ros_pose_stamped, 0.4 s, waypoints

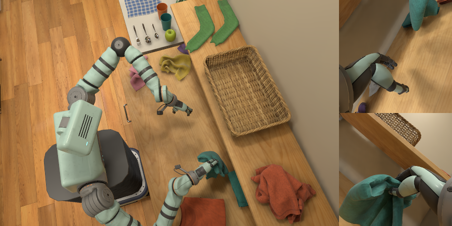R 601 -214 1003, 72 22 -66, 66 9 75, 5, tips 11 30 105, 19 46 106, 7 49 106. L 541 86 943, 0 0 -100, -91 42 0, 61, tips 12 -3 105, 18 -76 105, 3 -76 105. Base. Camera 383 -372 2130, 8 37 -93, 96 -28 -4
right_pose: {position: {x: 0.6013, y: -0.2145, z: 1.0027}, orientation: {x: 0.579, y: 0.704, z: 0.342, w: 0.227}}
right_gripper: {position: 0.0049}
right_thumb: {thumb_x: 0.0114, thumb_y: 0.0297, thumb_z: 0.1050}
right_index: {index_x: 0.0185, index_y: 0.0459, index_z: 0.1057}
right_middle: {middle_x: 0.0071, middle_y: 0.0487, middle_z: 0.1063}
left_pose: {position: {x: 0.5410, y: 0.0863, z: 0.9432}, orientation: {x: -0.539, y: 0.843, z: 0.000, w: 0.002}}
left_gripper: {position: 0.0605}
left_thumb: {thumb_x: 0.0125, thumb_y: -0.0027, thumb_z: 0.1047}
left_index: {index_x: 0.0179, index_y: -0.0756, index_z: 0.1054}
left_middle: {middle_x: 0.0032, middle_y: -0.0760, middle_z: 0.1052}
base: {forward: 0.0000, left: 0.0000, turn_left: 0.000}

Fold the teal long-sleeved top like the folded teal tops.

right_pose: {position: {x: 0.6046, y: -0.2146, z: 1.0006}, orientation: {x: 0.580, y: 0.705, z: 0.341, w: 0.226}}
right_gripper: {position: 0.0002}
right_thumb: {thumb_x: 0.0174, thumb_y: 0.0644, thumb_z: 0.0855}
right_index: {index_x: 0.0156, index_y: 0.0224, index_z: 0.0929}
right_middle: {middle_x: 0.0044, middle_y: 0.0338, middle_z: 0.0984}
left_pose: {position: {x: 0.5440, y: 0.0862, z: 0.9410}, orientation: {x: -0.539, y: 0.842, z: 0.001, w: 0.000}}
left_gripper: {position: 0.0603}
left_thumb: {thumb_x: 0.0126, thumb_y: -0.0031, thumb_z: 0.1044}
left_index: {index_x: 0.0179, index_y: -0.0758, index_z: 0.1051}
left_middle: {middle_x: 0.0033, middle_y: -0.0756, middle_z: 0.1059}
